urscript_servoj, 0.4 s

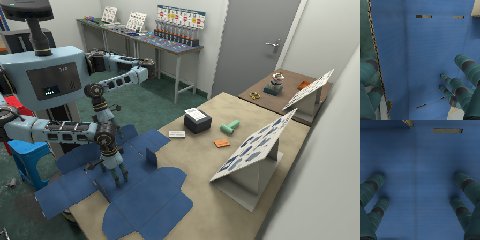R joints 85 7 -95 58 88 -82 -128, 554 -26 816, 0 0 -100, -100 1 0, 86, tips 19 -52 131, 19 51 131, -19 50 131, -19 -52 131. L joints 90 35 -96 130 62 -88 -85, 406 68 877, 41 0 -91, 91 -2 41, 86, tips 18 51 131, 19 -51 131, -19 -51 131, -19 51 131. Torso joints 618. Base. Camera 1045 -247 1460, -50 64 -58, 75 65 7
servoj([1.4756, 0.1305, -1.6559, 1.0209, 1.5424, -1.4390, -2.2350]) # right
rq_move(58) # right
set_thumb([0.019, -0.052, 0.131]) # right
set_index([0.019, 0.051, 0.131]) # right
set_middle([-0.019, 0.050, 0.131]) # right
set_ring([-0.019, -0.052, 0.131]) # right
servoj([1.5655, 0.6190, -1.6687, 2.2625, 1.0784, -1.5311, -1.4878]) # left
rq_move(59) # left
set_thumb([0.018, 0.051, 0.131]) # left
set_index([0.019, -0.051, 0.131]) # left
set_middle([-0.019, -0.051, 0.131]) # left
set_ring([-0.019, 0.051, 0.131]) # left
set_torso([0.618])
set_base([0.000, 0.000, 0.0000])

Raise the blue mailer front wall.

servoj([1.4676, 0.1299, -1.6612, 1.0201, 1.5378, -1.4302, -2.2346]) # right
rq_move(60) # right
set_thumb([0.019, -0.051, 0.131]) # right
set_index([0.019, 0.050, 0.132]) # right
set_middle([-0.019, 0.052, 0.131]) # right
set_ring([-0.019, -0.049, 0.131]) # right
servoj([1.5696, 0.5681, -1.5949, 1.9446, 1.2977, -1.4949, -1.7657]) # left
rq_move(96) # left
set_thumb([0.018, 0.052, 0.131]) # left
set_index([0.019, -0.045, 0.132]) # left
set_middle([-0.019, -0.044, 0.132]) # left
set_base([0.000, 0.000, -0.0004])
